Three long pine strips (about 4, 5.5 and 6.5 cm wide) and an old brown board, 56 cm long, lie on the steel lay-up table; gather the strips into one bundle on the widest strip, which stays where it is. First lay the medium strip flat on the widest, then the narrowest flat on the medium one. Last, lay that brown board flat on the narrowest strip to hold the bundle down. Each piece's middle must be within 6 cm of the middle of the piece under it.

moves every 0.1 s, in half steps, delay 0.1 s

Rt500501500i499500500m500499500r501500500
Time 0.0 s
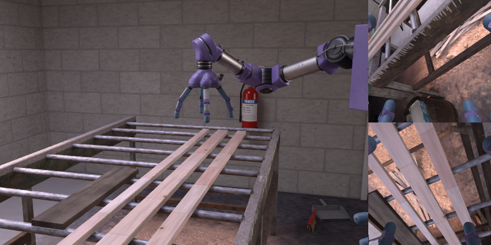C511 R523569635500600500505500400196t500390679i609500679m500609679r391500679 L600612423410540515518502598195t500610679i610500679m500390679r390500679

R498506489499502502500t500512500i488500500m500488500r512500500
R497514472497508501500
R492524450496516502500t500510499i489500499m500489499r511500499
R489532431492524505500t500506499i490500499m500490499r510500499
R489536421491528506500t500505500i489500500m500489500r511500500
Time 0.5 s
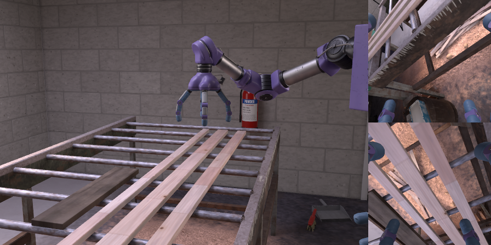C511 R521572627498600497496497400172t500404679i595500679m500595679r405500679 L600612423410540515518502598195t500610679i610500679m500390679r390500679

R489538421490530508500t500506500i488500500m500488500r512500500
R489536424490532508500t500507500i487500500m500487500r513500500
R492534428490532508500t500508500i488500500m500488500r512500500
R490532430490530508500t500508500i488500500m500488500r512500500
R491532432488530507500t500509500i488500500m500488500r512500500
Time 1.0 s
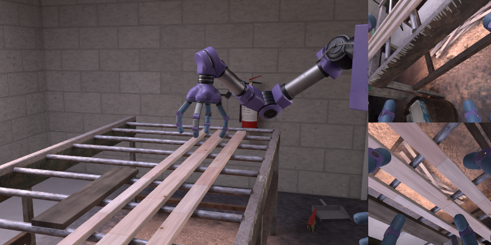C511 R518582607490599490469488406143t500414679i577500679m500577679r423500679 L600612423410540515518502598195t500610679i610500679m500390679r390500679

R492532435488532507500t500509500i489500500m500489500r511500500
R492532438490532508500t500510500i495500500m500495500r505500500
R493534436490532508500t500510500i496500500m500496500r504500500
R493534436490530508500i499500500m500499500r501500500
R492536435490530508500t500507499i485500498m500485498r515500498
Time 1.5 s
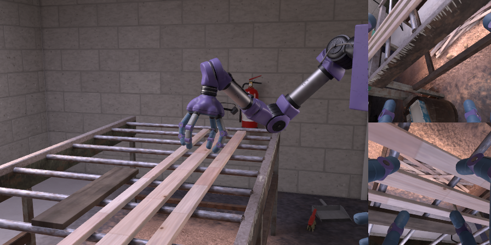C511 R516590590481597485444477420116t500430679i565500679m500565679r435500679 L600612423410540515518502598195t500610679i610500679m500390679r390500679

R492538435490532508500t500505500i499500500m500499500r501500500
R491540432488532507500t500505500i494500500m500494500r506500500
R492542431488530507500t500502501i506500501m500506501r494500501
R490546430490530508500
R490550427492528509500
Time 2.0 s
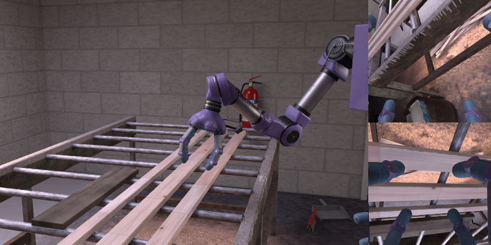C511 R513601572471594483426467442105t500436679i561500679m500561679r439500679 L600612423410540515518502598195t500610679i610500679m500390679r390500679

R491544437493522507500
R494532453495516504500
R497518475498508503500
R499508487
R499502497499500502500
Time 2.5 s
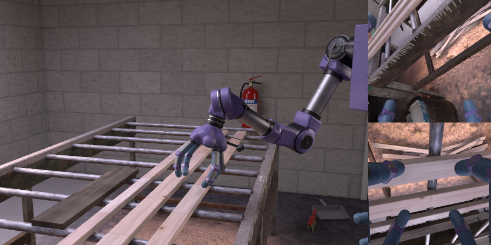C511 R512609559465592484419461455108t500436679i564500679m500564679r436500679 L600612423410540515518502598195t500610679i610500679m500390679r390500679

hold
hold
R496512500503500492500
R489526498508500484500
R485534497511500476500
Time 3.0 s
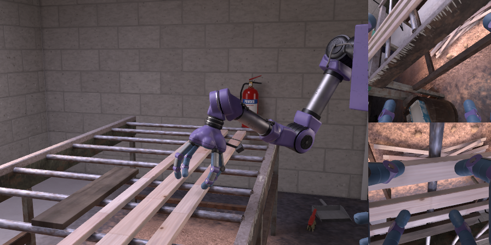C511 R511611559468593485418465455108t500436679i564500679m500564679r436500679 L600612423410540515518502598195t500610679i610500679m500390679r390500679

R485534497512500474500
R485534497512500474500
R486536496512500474500
R491540496510500480500
R492544497506500487500t500506500i494500500m500494500r506500500
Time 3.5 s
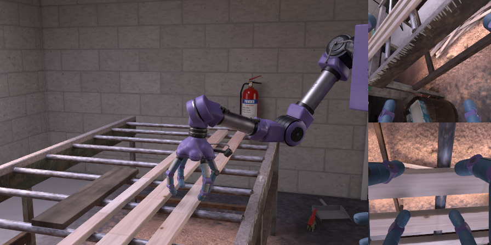C511 R508621559490599495413489453108t500436679i564500679m500564679r436500679 L600612423410540515518502598195t500610679i610500679m500390679r390500679

R496540500503500495500t500512500i488500500m500488500r512500500
R496530500t500512500i488500500m500488500r512500500
R500518500t500513500i488500500m500488500r512500500
R500508500t500513500i488500500m500488500r512500500
Rt500502500i488500500m500500499r500500499
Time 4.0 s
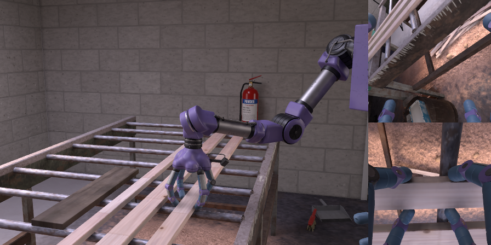C511 R507629558494600497412494452080t500451680i550500679m500551679r449500679 L600612423410540515518502598195t500610679i610500679m500390679r390500679

Rt500505498i495501498m501494498r506499498
Rt500511495i487502494m502484494r516498494
Rt500518493i479502491m502475491r526498491
Rt500518493i478502491m502474491r526498491
Ri479504492m504476491r524496491
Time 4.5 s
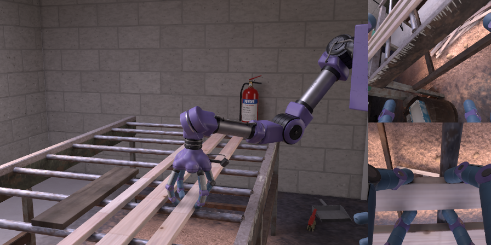C511 R507629558494600497412494453073t500454679i544497678m497547678r453503678 L600612423410540515518502598195t500610679i610500679m500390679r390500679

Ri481506493m506478492r522494492
Rr522493492
hold
R500488500i481507493m507479493r522491492
R500474500
R498454499i481508493m508479492r522490492
R498436499
R498430499i481509493m509479492r522488492
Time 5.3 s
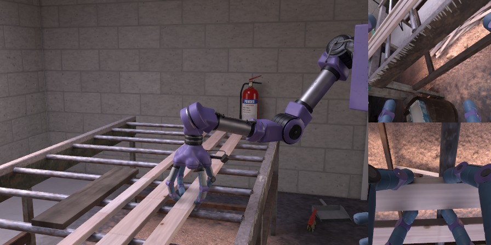C511 R507624558494600497412493453073t500454678i544497678m496546678r454504678 L600612423410540515518502598195t500610679i610500679m500390679r390500679

R500442500
R498460499i481510492r522487491
hold
Rt500518493i481511492m510479491r522486491
hold
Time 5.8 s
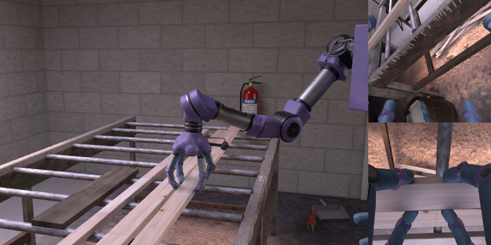C511 R507615558494600497412493452073t500454678i544497678m497546678r454503678 L600612423410540515518502598195t500610679i610500679m500390679r390500679

Rt500517494i481512492r522484491
R499492502
R490492505
R477492509i481513492m511479492r522484491
R465494513
R458494518
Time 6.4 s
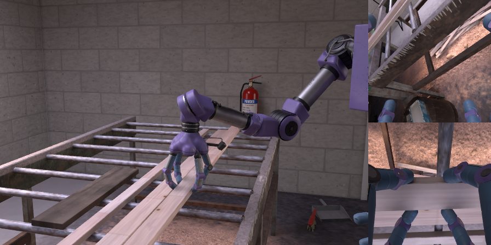C511 R504616560494600497412494453073t500453679i544497678m497546678r454503678 L600612423410540515518502598195t500610679i610500679m500390679r390500679

R450494522498502499500i481514492m513479492
R444494524
R442494524
R442494524t499518493i481516492
R444494524
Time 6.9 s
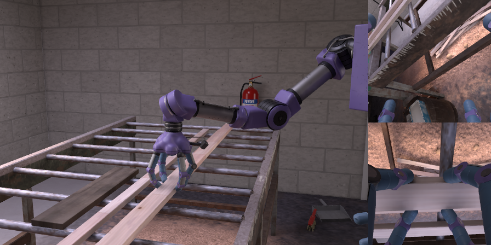C511 R490617566496600497412495453073t500453679i544497678m497546678r454503678 L600612423410540515518502598195t500610679i610500679m500390679r390500679

R448494521t499518493m514479491
R461502516
R475512510
R488518504
R494516501t499518493m515478491
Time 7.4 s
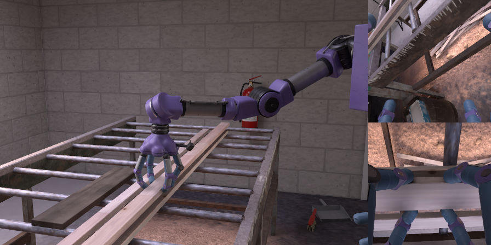C511 R480620570496600497412495453073t500454679i544498678m497546678r454503678 L600612423410540515518502598195t500610679i610500679m500390679r390500679

R500514500
R501518498t499513495i484507494m507483494r518493494
R499512497t500505499i495504499m504494499r506496499
Rt500499500i501500500m500501500r499500500
Rt500497500i503501500m501503500r497500500
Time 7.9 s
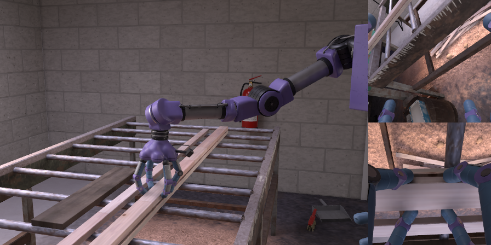C511 R479624570495600497412494453074t500453679i545496678m496546678r453503678 L600612423410540515518502598195t500610679i610500679m500390679r390500679

R502502501t500495500i505501500m501505500r495499500
Rt500484499i519503500m503518500r483497500
Rt500485500i519503501m504520500r483497500
Rt500491500i512502500m502512500r489498500
Ri504501500m501503500r497499500
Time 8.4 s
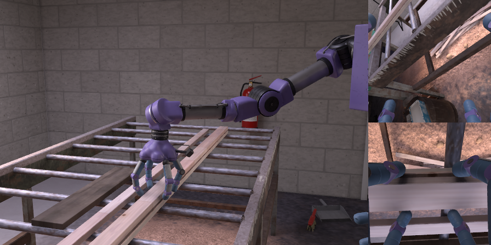C511 R479624570495600497412494453108t500436679i563499679m499564679r437501679 L600612423410540515518502598195t500610679i610500679m500390679r390500679

hold
R502490501
R502472501m500499500
R500458519
R496456547
R491468577500500500500t500510500i490500500m500489500r510500500
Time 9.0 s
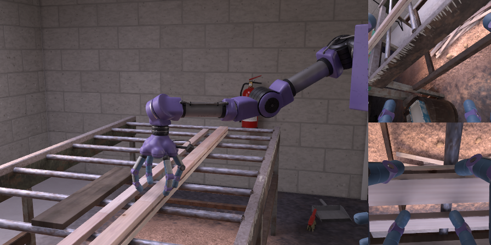C511 R479619571494600497412494453109t500436679i564500679m500564679r436500679 L600612423410540515518502598195t500610679i610500679m500390679r390500679

R490486593500500500500t500504499i494500499m500494499r506500499
R488498604t500503500i497500500m500497500r503499500
R486504607502500501500t500504500i496500500m500496500r504499500
R484502606t500507499i491500499m500491499r509500499
R488502604t500504500i497500500m500497500r504500500
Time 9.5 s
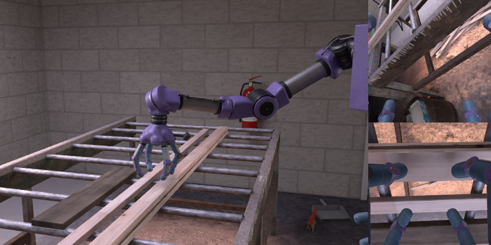C511 R476615595494600497412493453096t500442679i558500678m500558678r442500678 L600612423410540516518502598195t500610679i610500679m500390679r390500679

R487502606t500505499i493500499m500493499r507500499
R487504606502500501500t500511498i486500497m500486497r514500497
R486502603t500499501i502500501m500502501r498500501
R487502598501500503500
R489500583
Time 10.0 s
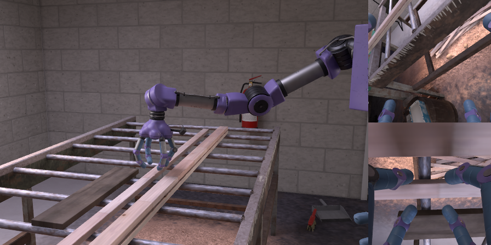C511 R472616623493600498412493453072t500453677i545500677m500545677r455500677 L600612423410540516518502598195t500610679i610500679m500390679r390500679

R493500559
R494500534
R497500515
hold
hold
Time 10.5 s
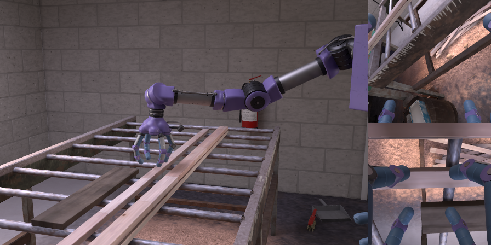C511 R470616637492600498412492453088t500447679i554500679m500554679r447500679 L600612423410540515518502598195t500610679i610500679m500390679r390500679

hold
R500516500
R503534499
R501546498
R500548500t500507500i494500500m500494500r506500500
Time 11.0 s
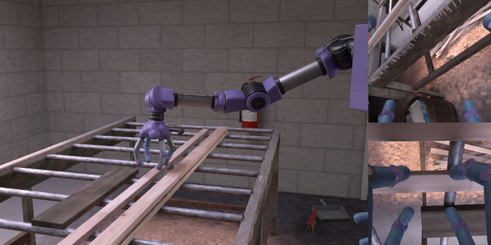C511 R471621637492600498412492453088t500447679i554500679m500554679r447500679 L600612423410540515518502598195t500610679i610500679m500390679r390500679

R498542499t500513500i488500500m500488500r512500500
R498534499t500513500i488500500m500488500r512500500
R498518499t500513500i488500500m500488500r512500500
Rt500513500i488500500m500488500r512500500
Rt500500499i488500500m500491500r500500499
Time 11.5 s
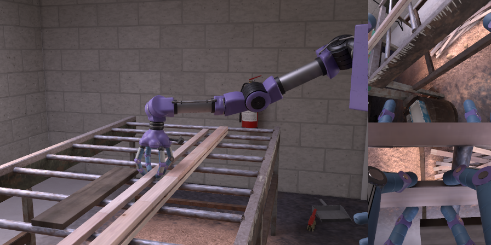C511 R470629637492600498412492453059t500462680i540500679m499541679r459500680 L600612423410540515518502598195t500610679i610500679m500390679r390500679

R498502499t500505497i496501498m501495497r506499497
Rt500511494i490502494m502487493r515498493
Rt500517493i483503491m503480490r523498491
Rt500517493i481503491m503478490r523497490
Ri483503492r522496491
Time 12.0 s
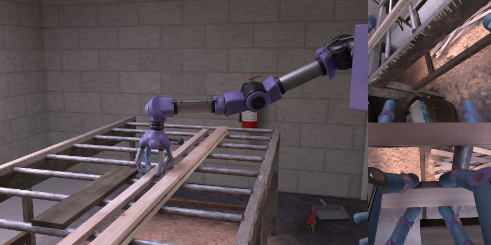C511 R470629637492600498412492453054t500464678i535498678m498538678r462502678 L600612423410540515518502598195t500610679i610500679m500390679r390500679

R500498500500498500500i484504493r521494491
Rm505479491
hold
Ri485505494m506479491r521492491
hold
R497496501i485506494
hold
Ri485507493m507480491r521491491
R500496500
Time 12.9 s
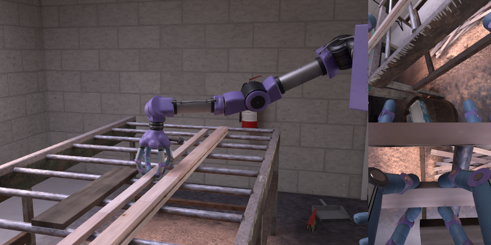C511 R470629637493600498412493453053t500465678i534498677m497537678r462503678 L600612423410540515518502598195t500610679i610500679m500390679r390500679

Ri485508493r521490491
hold
R502496508m508479490r521489490
R506496523
R512496541
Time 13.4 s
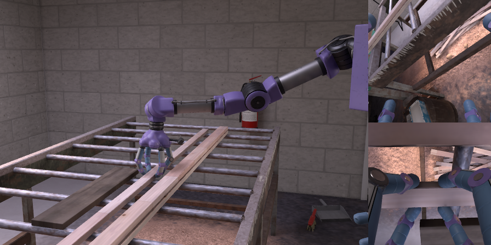C511 R470629637493600498412492453053t500465678i534498677m497537678r462503678 L600612423410540515518502598195t500610679i610500679m500390679r390500679

R516494553t499515494i485509493m508479491r521488491
R517494559
R517494559
R517496559t499515493i485510493m509479491r521487490
R519496560
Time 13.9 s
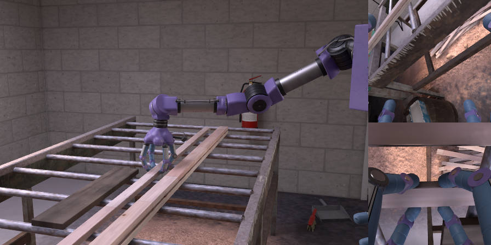C511 R474629650492600498412492453053t500464679i534498677m497537678r462502678 L600612423410540516518502598195t500610679i610500679m500390679r390500679

R519496560
R519494560t499515493i486511493m510479490r521486490
R517494559
R517496559
R517496559
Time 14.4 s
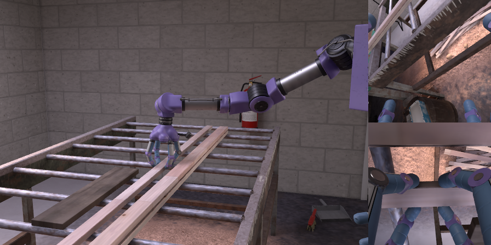C511 R479629666493600498412492453053t500464679i534498677m497537678r462502678 L600612423410540516518502598195t500610679i610500679m500390679r390500679

R519496560t499515493i485512493
R518494557t499515493m511480490
R517496559t499515493i485513493
R517496559t499515493
R520496558t499515493
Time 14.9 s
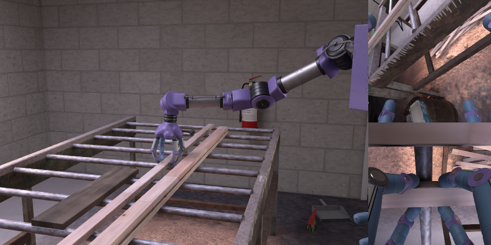C511 R483629681492600498412492452053t500464679i534498677m497537678r462502678 L600612423410540516518502598195t500610679i610500679m500390679r390500679

R520494558t499515493
R517494559t498515493
R514496552t498515493m512479490
R512496541t498515493
R508496524t499508497i492504497m504489496r511496496
